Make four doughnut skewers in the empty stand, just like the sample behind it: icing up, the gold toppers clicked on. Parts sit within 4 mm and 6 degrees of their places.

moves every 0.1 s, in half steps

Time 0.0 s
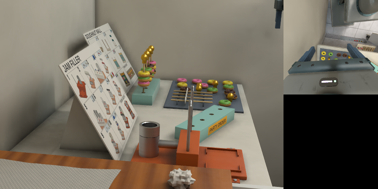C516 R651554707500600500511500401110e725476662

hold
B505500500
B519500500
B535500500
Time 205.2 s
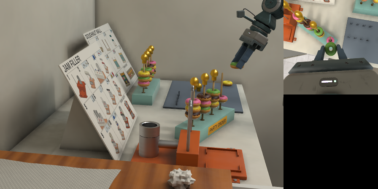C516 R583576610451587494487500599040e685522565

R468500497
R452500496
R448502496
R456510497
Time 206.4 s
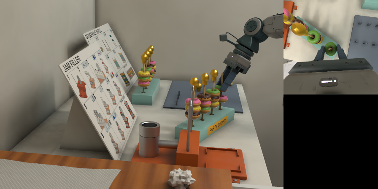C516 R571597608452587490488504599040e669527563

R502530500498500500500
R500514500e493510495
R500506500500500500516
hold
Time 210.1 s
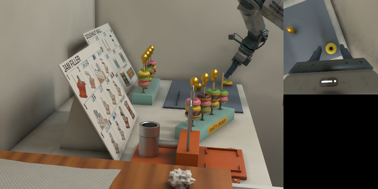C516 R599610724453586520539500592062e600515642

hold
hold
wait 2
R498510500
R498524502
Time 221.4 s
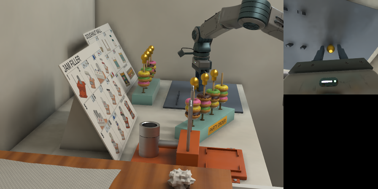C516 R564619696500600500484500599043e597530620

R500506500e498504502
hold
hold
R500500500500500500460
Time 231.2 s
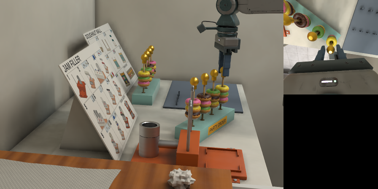C516 R572582605500600500488500599038e653520570

R500500500500500500497
hold
R500500502500500500497
hold
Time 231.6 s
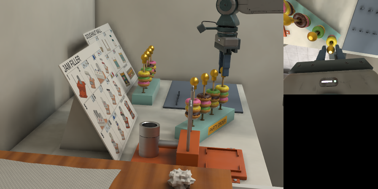C516 R572582605500600500488500599032e653520570

R500500500500500500497
hold
R500500500500500500497
hold
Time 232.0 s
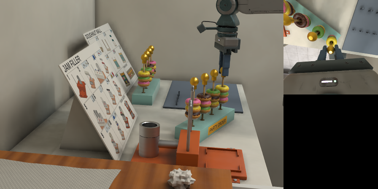C516 R572582605500600500488500599027e653520570

R500500502500500500497
R500500500
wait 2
R499496508498500500496
R500492514498500502509e493496505
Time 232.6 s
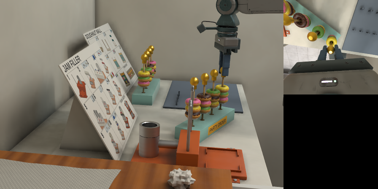C516 R572582605500600500488500599026e652520571

R500492512498500502500e496498501
hold
R500504500
R500508500
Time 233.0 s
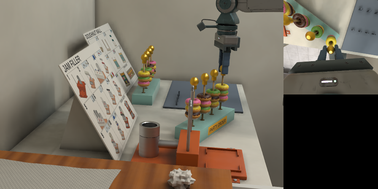C516 R572581607499600499488501599026e652520571

R500506500
R500504500
hold
R500502500500500500515
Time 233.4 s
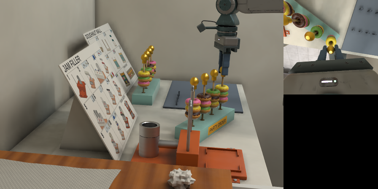C516 R572582607499600499488501599026e652520571

hold
hold
hold
hold
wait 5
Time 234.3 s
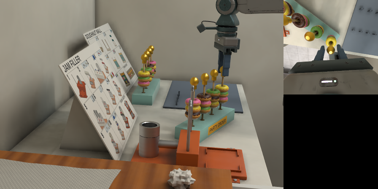C516 R572582607499600499488501599041e652520571

R500484500
R500466500
R506442503502500498500
R515426505502500498540
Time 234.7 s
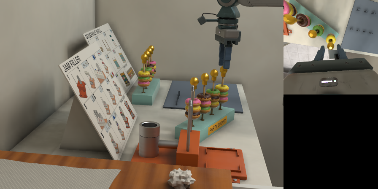C516 R572576607500600499488501599041e653518572

R528422504502500500540
R540430504500500500540e537474508
R538450504500500500536
R526468504
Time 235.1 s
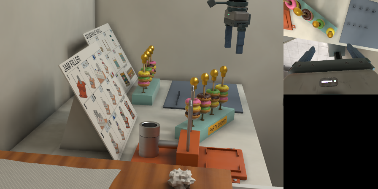C516 R580561608499600500487500599110e660512574

R512486502
R504496501
R500500500
hold
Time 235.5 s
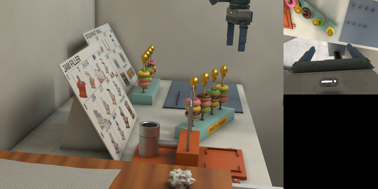C516 R581559608500600500487500599110e661511574

hold
hold
hold
hold
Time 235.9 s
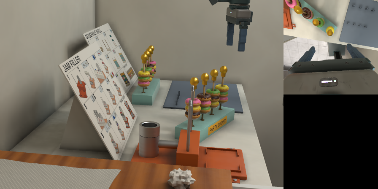C516 R581559608500600500487500599110e661511574

done
